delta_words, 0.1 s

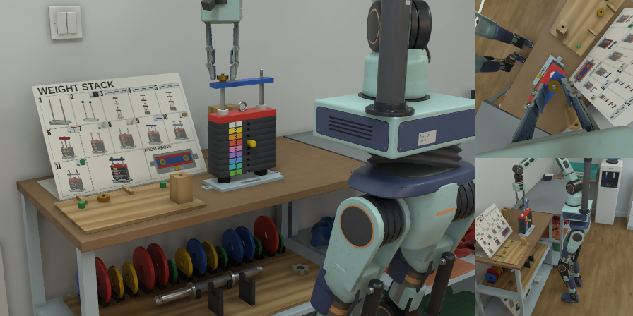R -37 211 1550, 0 100 0, -99 0 11, 38. Base. Camera 502, 0 27 96, 100 0 0

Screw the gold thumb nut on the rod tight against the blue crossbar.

R left 1 away 1 ccw 26
